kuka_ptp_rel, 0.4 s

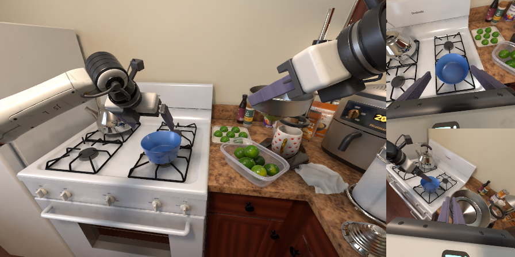R joints 89 42 -39 123 -110 100 38, 491 -141 1273, 77 29 -57, 44 -89 14, 8. L joints 92 33 -71 91 -117 83 47, 646 140 1129, 64 -10 -76, -14 -99 0, 128. Torso joints 382. Base. Head 0 29. Camera 160 0 1378, 88 0 -48, 0 -100 0

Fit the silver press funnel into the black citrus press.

R: PTP_REL {A1 0.06, A2 0.21, A3 0.24, A4 0.28, A5 0.27, A6 0.14, A7 0.10}
R: GRIP(0.0)
L: PTP_REL {A1 0.14, A2 -0.12, A3 0.03, A4 0.17, A5 -0.02, A6 0.20, A7 0.23}
SET_base({forward 101.1, left -10.3, turn_left -12.28})
